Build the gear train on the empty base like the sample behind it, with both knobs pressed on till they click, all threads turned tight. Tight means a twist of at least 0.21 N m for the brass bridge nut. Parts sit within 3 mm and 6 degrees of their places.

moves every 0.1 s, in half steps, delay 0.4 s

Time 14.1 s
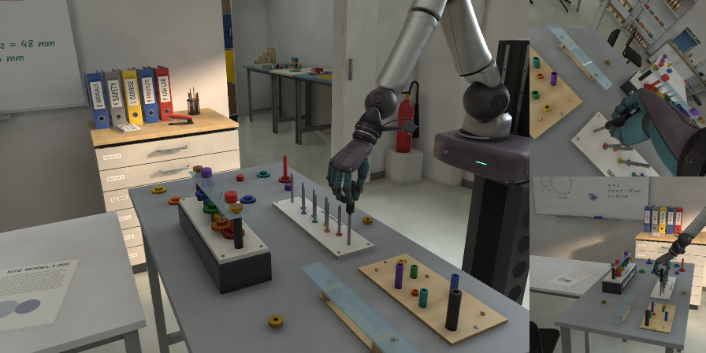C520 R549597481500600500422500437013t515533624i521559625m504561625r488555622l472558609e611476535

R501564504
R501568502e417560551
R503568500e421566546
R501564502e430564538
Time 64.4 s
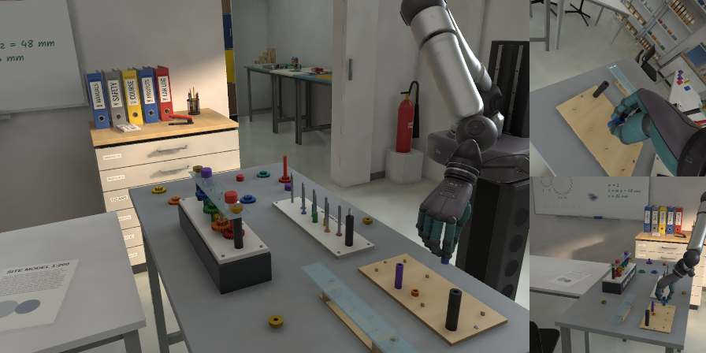C520 R581606433500600499428499430007t515536624i521558625m504558625r487553622l473555609e588492517

hold
hold
hold
hold
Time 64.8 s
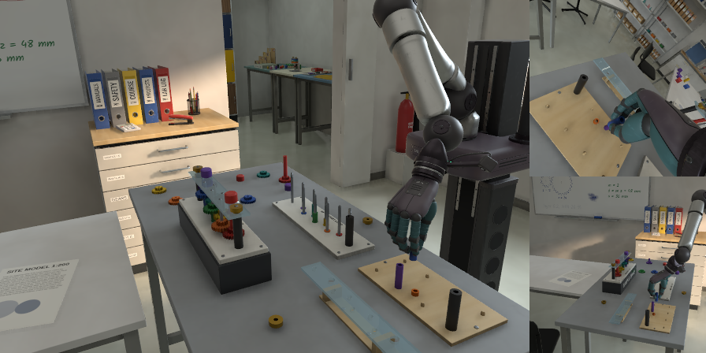C520 R574606435500600499428500430007t516536624i521558625m504558625r487553622l473555609e581492519

hold
hold
R489492525
R476484552500502500500
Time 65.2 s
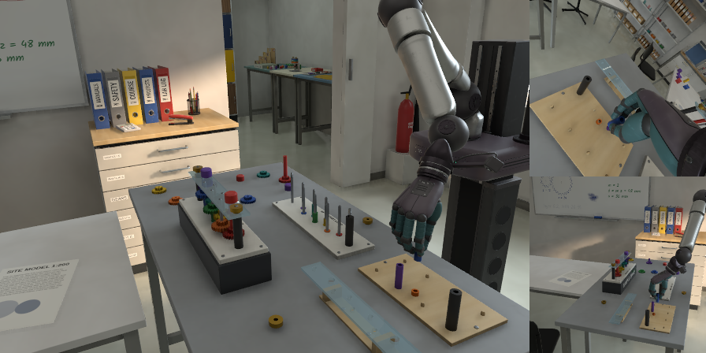C520 R574606435500600499428500430007t516536624i521558625m504558625r487553622l473555609e581492519

R458474584
R450468602
R445466612500502500500
R444466614500504500500e539454584
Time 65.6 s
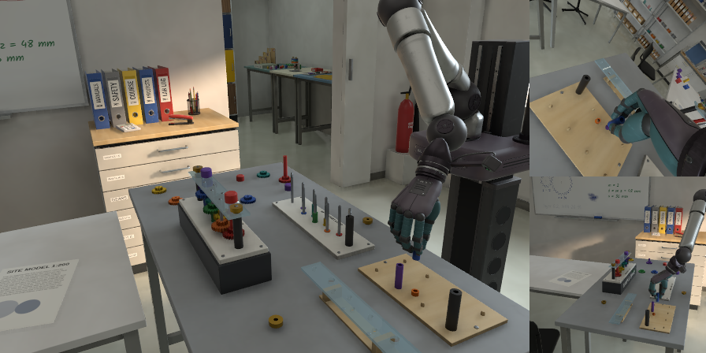C520 R572605438500600499428500430007t516536624i521558625m504558625r487553622l473555609e582490522

R444468614e546458579
R444470614e552462571
R443472616500502500500e557464559
R444474614500504500500e557468546
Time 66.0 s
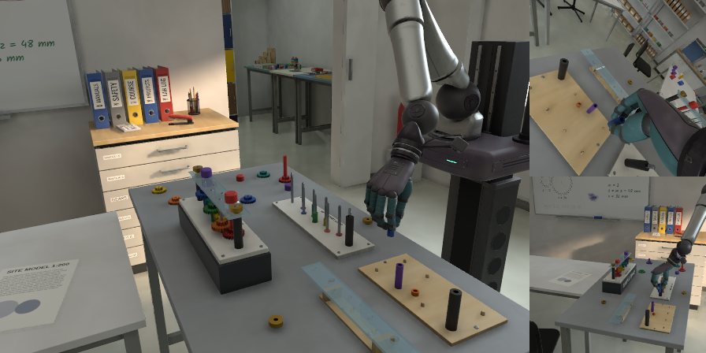C520 R562599457500600499427499432007t516536624i521558625m504558625r487553622l473555609e587481537

R447480607e551474533
R452486598e532486536
R453490594503502500500e509500560
R453492594
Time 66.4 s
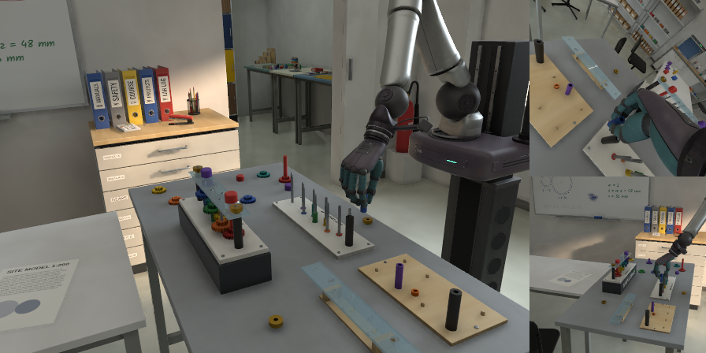C520 R552594477500600499426499433007t516536624i521558625m504558625r487553622l473555609e597475548

R452494598503502500500
R450494605500502500500
R445494612498504501500
R441494617
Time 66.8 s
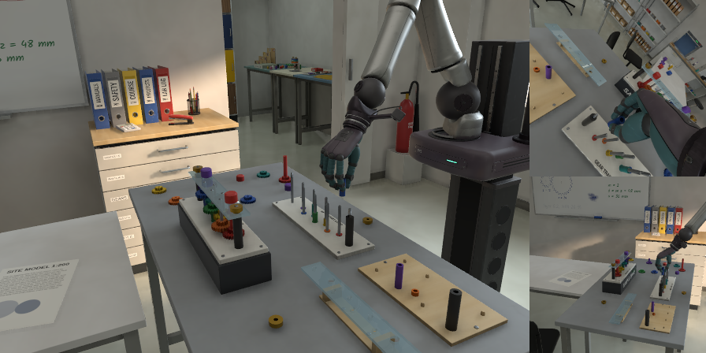C520 R543592494500600500425500434007t516536624i521558625m504558625r487553622l473555609e600474559

R443498616500504500500e502592658
R451510604e501594635
R461526585e498590603
R477538553e489562556
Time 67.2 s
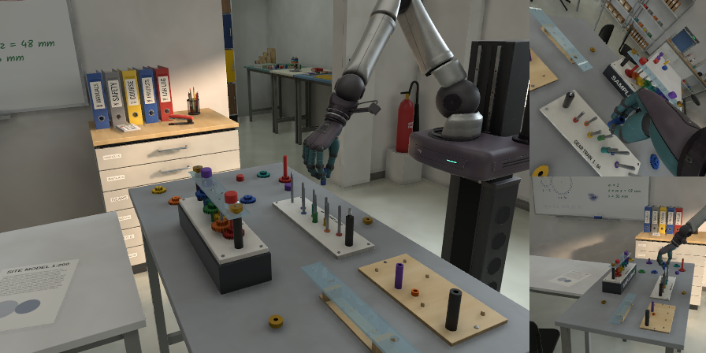C520 R533592513500600500424500436007t516536624i521558625m504558625r487553622l473555609e597484586

R488542526e484534521
R498530507501500502500e487510500
Re492500496
hold
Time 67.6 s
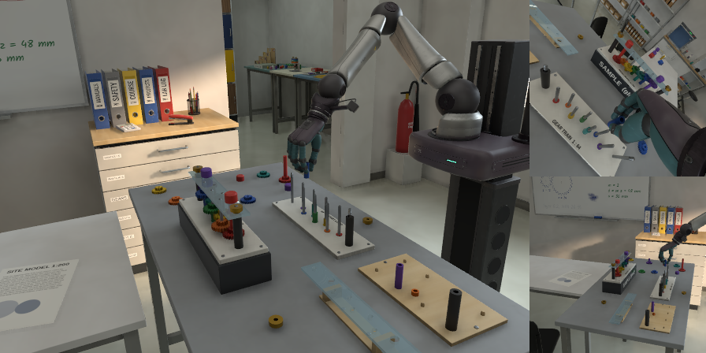C520 R525595529501600499423500437007t516536624i521558625m504558625r487553622l473555609e597500606

hold
hold
hold
hold
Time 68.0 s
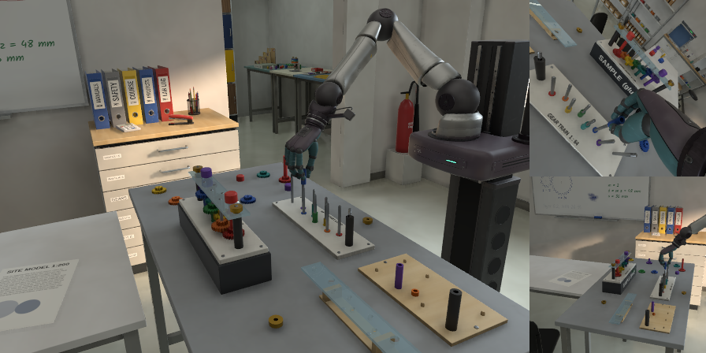C520 R525599530500600500423500437007t516536624i521558625m504558625r487553622l473555609e595501606

hold
R503500497
hold
hold
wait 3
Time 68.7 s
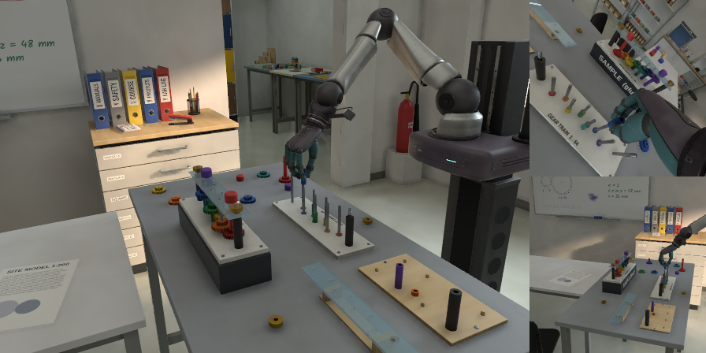C520 R525599530500600500423500436007t516536624i521558625m504558625r487553622l473555609e595501606

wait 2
R501502502
R501506502
R501510502
R501512502
R501512502
R503512500
R503510500
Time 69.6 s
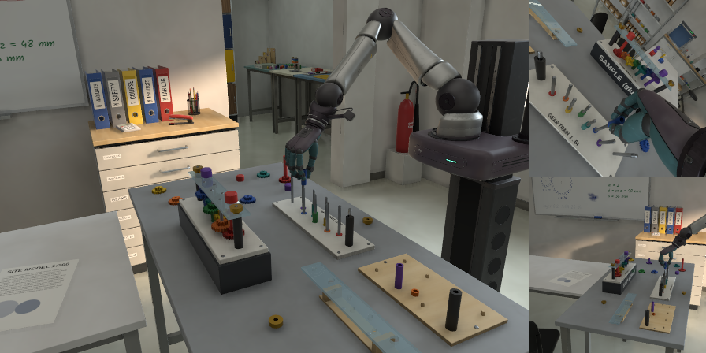C520 R525600530500600500423500437007t516536624i521558625m504558625r487553622l473555609e594501606

hold
R503502500t500507497m500497499
hold
hold
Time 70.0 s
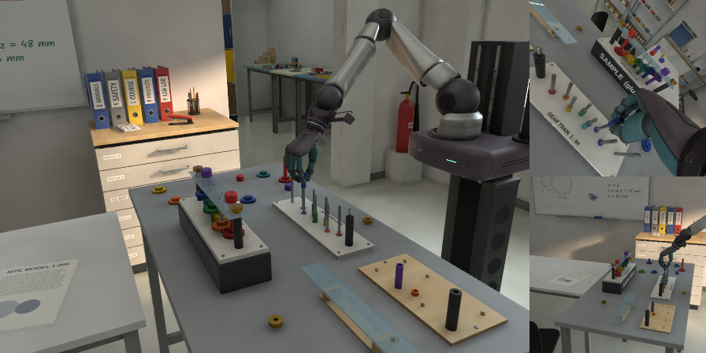C520 R525602530500600500423500437007t516536624i521558625m504558625r487553622l473555609e593501605

hold
R502522499
R502546499
R500568500
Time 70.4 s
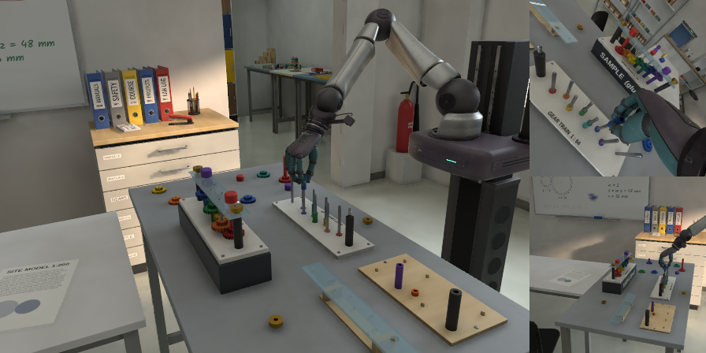C520 R525603530500600500423500437006t516537624i521558625m504558625r487553622l473555609e593501605

R501574502
R503572500
R503562500t500505499i500497499m500498499
R502540499t500502500i500499500m500499500
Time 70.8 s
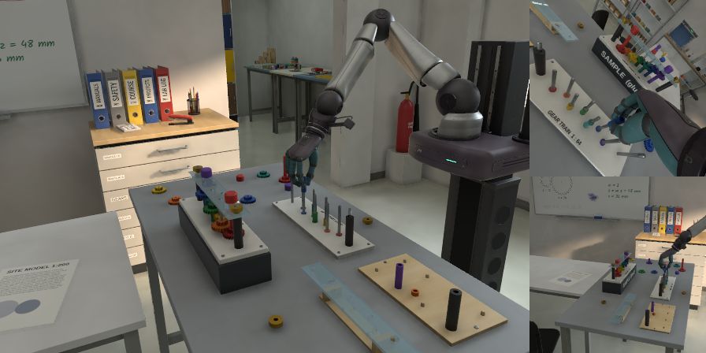C520 R525608530500600500423500437006t516537624i521558625m504558625r487553622l473555609e589502602

Rt500499500i500501500m500501500r500501500l500501500
R503504500t500497500i500503500m500503500r500504500l500504500
Rt500495500i500506500m500506500r500506500l500506500
Rt500494500i500506500m500507500r500510500l500511500
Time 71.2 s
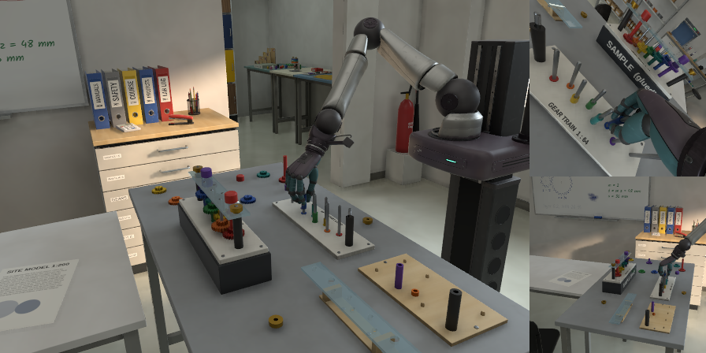C520 R525621530500600500423500436007t516536624i521558625m504558625r487553622l473555609e583512605

Rm500504500r500510500l500508500
Rt499498500r500507500l500506500
R502492499
R502468499
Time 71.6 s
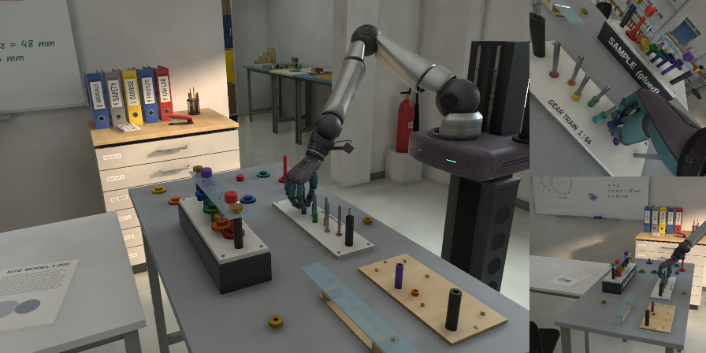C520 R525622530500600500423500437015t516532624i521562625m504562625r487557622l473560609e582513605

R503440500e525420455
R501414502e544420468
R500402500e557448502
R506402492t500497500i500502500m500502500r500502500l500503500e555474522
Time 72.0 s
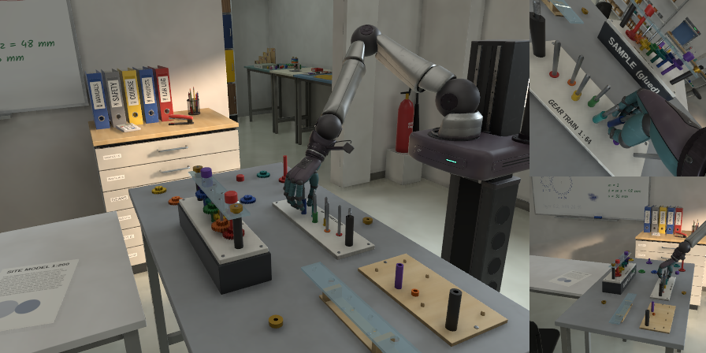C520 R525622530500600500423500437021t515529624i521565625m504565625r487566622l473567609e583510604

R513414478499498498500e542486519
R524436454500494500500
R538462424500490500500
R549484396500486500500
